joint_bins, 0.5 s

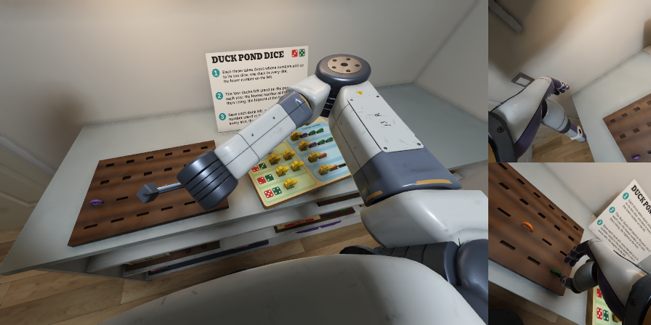R joints 97 14 -97 133 58 -99 117, 376 16 877, 1 -1 -100, 100 2 1, 29, tips 15 25 125, 24 69 125, 7 69 125, -10 40 66, -21 39 59. L joints 119 49 -75 67 82 -96 17, 607 382 1217, 0 0 -100, -100 0 0, 96, tips 15 12 123, 21 -106 124, 4 -106 125, -13 -107 122, -28 -104 102. Torso joints 579. Base. Head -15 51. Camera 123 -18 1285, 61 -16 -78, -25 -97 0

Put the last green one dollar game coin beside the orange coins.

124 124 122 125 121 129 132 77 128 128 128 128 128 128 128 128 128 128 128 128 128 128 128 127 129 128 129 128 129 128 255 128 128 128 128 128 128 128 128 128 128 128 128 128 128 128 130 128 128 128 128 128
